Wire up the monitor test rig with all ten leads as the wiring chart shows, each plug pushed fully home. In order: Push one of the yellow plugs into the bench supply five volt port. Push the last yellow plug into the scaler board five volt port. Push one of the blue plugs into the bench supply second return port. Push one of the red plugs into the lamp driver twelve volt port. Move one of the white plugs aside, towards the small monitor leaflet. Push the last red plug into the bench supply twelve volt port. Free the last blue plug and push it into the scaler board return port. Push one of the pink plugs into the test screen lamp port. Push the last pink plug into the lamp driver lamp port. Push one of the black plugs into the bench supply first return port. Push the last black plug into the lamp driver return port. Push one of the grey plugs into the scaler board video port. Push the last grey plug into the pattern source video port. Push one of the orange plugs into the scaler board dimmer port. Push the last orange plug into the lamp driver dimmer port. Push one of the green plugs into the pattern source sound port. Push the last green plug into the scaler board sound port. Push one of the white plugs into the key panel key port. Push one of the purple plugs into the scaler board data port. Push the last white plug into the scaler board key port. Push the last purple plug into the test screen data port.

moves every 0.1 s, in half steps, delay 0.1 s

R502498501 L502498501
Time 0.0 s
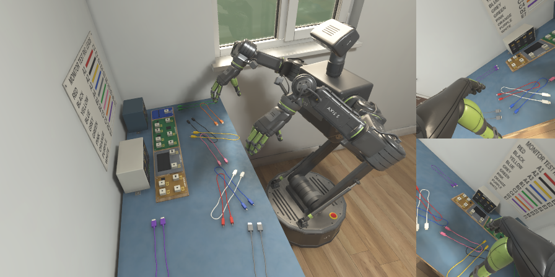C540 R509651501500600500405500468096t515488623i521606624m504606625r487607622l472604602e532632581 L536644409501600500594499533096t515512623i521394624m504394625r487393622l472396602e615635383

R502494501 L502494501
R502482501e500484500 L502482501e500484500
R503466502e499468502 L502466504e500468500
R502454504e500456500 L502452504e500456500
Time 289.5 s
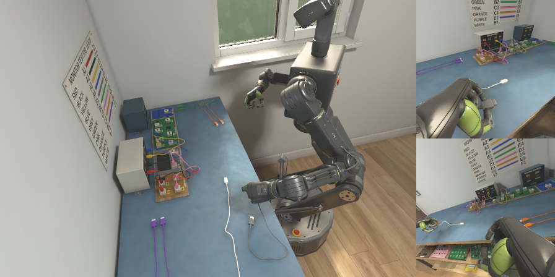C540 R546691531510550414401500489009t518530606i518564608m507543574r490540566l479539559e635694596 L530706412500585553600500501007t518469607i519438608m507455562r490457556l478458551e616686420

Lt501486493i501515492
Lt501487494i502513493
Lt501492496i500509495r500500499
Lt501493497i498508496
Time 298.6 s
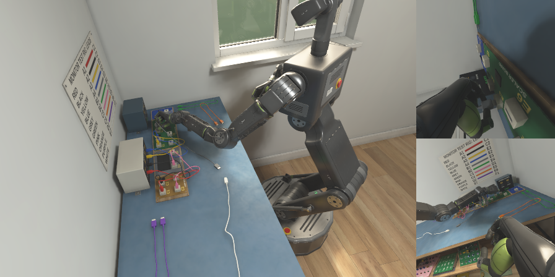C540 R556691546487550414401500515009t518530606i518564608m507543574r490540566l479539559e659694585 L407714534415549484520503402007t517469607i518438609m507455562r490457556l477458551e504684464

Lt503479488i505520486l501500500
Lt503477487i505522485
Lt503477486i504523484
Li505523484
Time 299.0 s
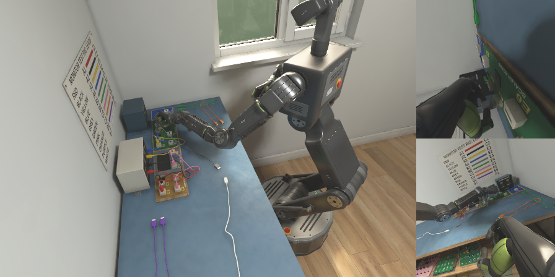C540 R556691546487550414401500515009t518530606i518564608m507543574r490540566l479539559e659694585 L407714534415549484520503402007t517469607i518438609m507455562r490457556l478458551e504684464

hold
L502506497502500501500
L502510497
L505514496502500501500
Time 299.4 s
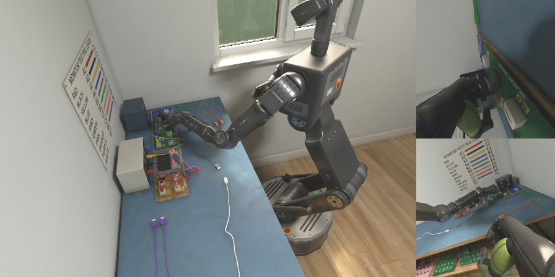C540 R556691546487550414401500515009t518530606i518564608m507543574r490540566l479539559e659694585 L407714534414549484520504402007t517469607i518438609m507455562r490457556l478458551e505684464

L505518496502500501500
L503522495
L502522494501498498500
L502522494501498498500
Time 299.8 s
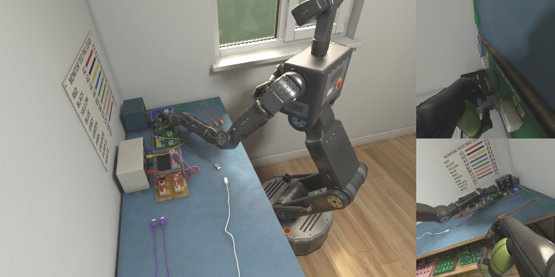C540 R557691546487550414401500515009t518530606i518564608m507543574r490540566l479539559e659694585 L408714535413548485520506402007t515468606i518438609m507455562r490457556l478458551e506685465

L502524494
hold
Lt507477487i505524483
hold
hold
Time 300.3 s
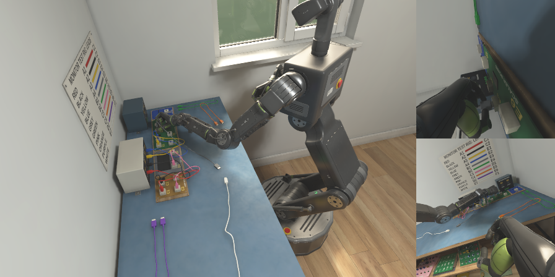C540 R557691546487550414401500515009t518530606i518564608m507543574r490540566l479539559e659694585 L408715535413548486520508402006t514468606i518438609m507455562r490457556l478458551e506686465

L500520493505500493500
L499516494509500491500
L502516494504500498500t508477487
L503516495498500506500
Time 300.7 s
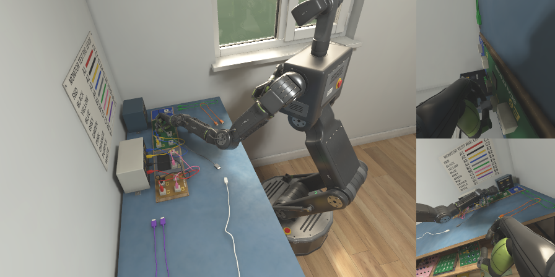C540 R557691546487550414401500515009t518530606i518564608m507543574r490540566l479539559e659694585 L407716534415551488521511403007t514468606i518438609m507455562r490457556l478458551e506685465

L508516496496500512500
L509516494496498512500
L506516495498498503500
L505516496499500494500
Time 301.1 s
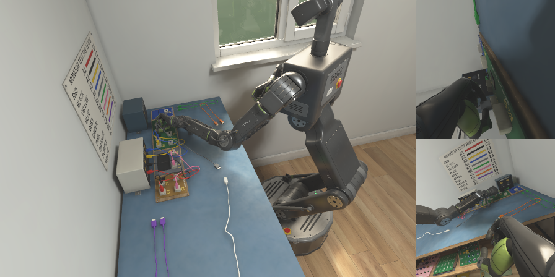C540 R556691546487550414401500515009t518530606i518564608m507543574r490540566l479539559e659694585 L407716534411544487520512403007t514468606i518438609m507455562r490457556l478458551e509688466

L503516495
L503516495498500496500
hold
hold
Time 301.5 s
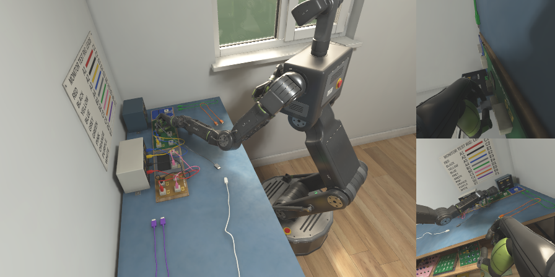C540 R557691546487550414401500515009t518530606i518564608m507543574r490540566l479539559e659694585 L407716534412546488520512403007t515468606i518438609m507455562r490457556l478458551e508687466

L505518496499498494500
hold
L504510498492500494500t509477487i505523483
L504504498485500494500
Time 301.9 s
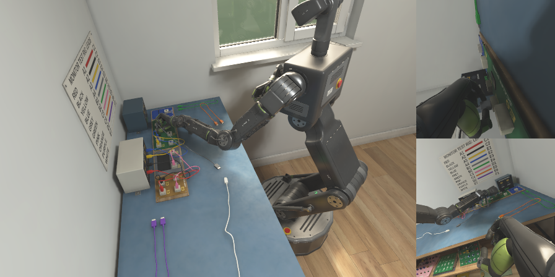C540 R557691546487550414401500515009t518530606i518564608m507543574r490540566l479539559e659694585 L407716534413547487520511403007t515468607i518438609m507455562r490457556l478458551e507686465

L504496498480500493500
L503492500480500493500
L503492500488500496500
L506494499
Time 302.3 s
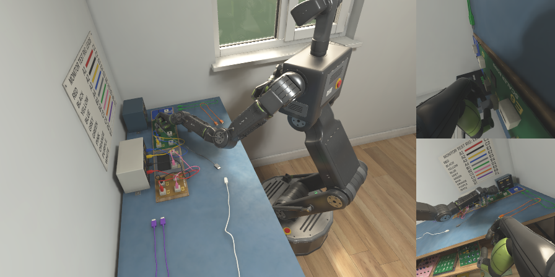C540 R556692546487550414401500515009t518530606i518564608m507543574r490540566l479539559e659694585 L407715534415549481521498402007t519469607i518439609m507455562r490457556l478458551e504683465

hold
hold
L506494502
L507492505
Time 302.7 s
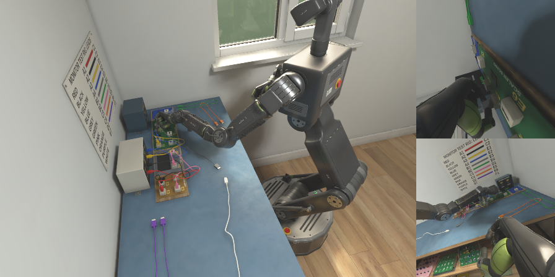C540 R556691545487550414401500515009t518530606i518564608m507543574r490540566l479539559e659694585 L407715534415549480520496402007t521469607i518439609m507455562r490457556l478458551e504683465

hold
hold
L507496505509500504500
L508502506518500506500
L508508506521500505500t502476485i505522484
